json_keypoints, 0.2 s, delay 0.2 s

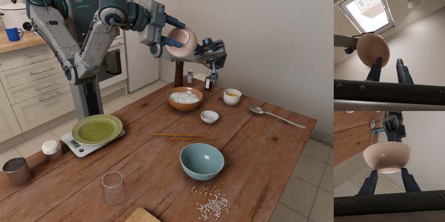R 788 -156 450, 42 82 -40, -31 54 78, 50. L 807 -54 407, 11 -85 52, 84 36 40, 30. Camera 1206 -719 631, -53 65 -55, 77 64 2
{"right": {"points": [738.6, -253.9, 498.0, 799.2, -174.6, 422.7, 777.7, -137.0, 477.3]}, "left": {"points": [794.1, 48.0, 344.2, 828.5, -44.8, 416.6, 786.5, -62.6, 396.6]}}

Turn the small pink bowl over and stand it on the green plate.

{"right": {"points": [738.4, -254.2, 498.1, 798.1, -173.2, 425.3, 778.4, -138.9, 475.2]}, "left": {"points": [798.0, 15.7, 364.3, 832.5, -77.1, 436.6, 790.4, -94.9, 416.6]}}
